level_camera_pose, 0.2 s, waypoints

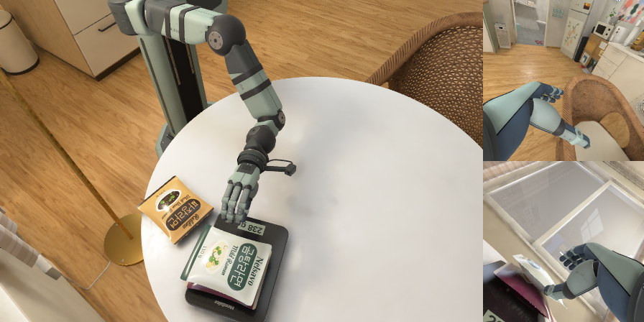R -49 611 317, -26 53 -81, -18 -85 -50, 51, tips 12 7 105, 18 71 105, 3 71 106, -10 71 102. L 372 505 1060, 55 51 -66, -65 -23 -72, 81, tips 13 10 103, 18 -89 104, 3 -89 105, -11 -90 102. Camera 1449, -6 80 60, 100 7 0
R488653329474553419482415450051t500500500i500500500m500500500r500500500 L593626515555551434435477428081t500500500i500500500m500500500r500500500

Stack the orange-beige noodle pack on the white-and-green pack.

R489648334478561424475421444056t500498500i500502500m500502500r500504500 L593626515555550434435477428081
